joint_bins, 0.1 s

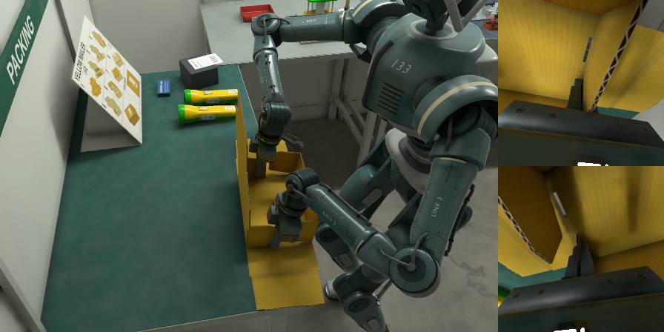R joints 80 29 -107 112 60 -75 101, 406 -85 831, 23 -4 -97, 19 98 1, 2. L joints 43 45 -67 117 43 -85 59, 412 165 819, 27 -2 -96, 9 100 0, 3. Torso joints 404. Base. Camera 603 864 1737, -13 -73 -67, -98 18 -1

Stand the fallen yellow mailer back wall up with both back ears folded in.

128 128 128 128 128 128 128 0 128 128 128 128 128 128 128 11 128 128 128 128
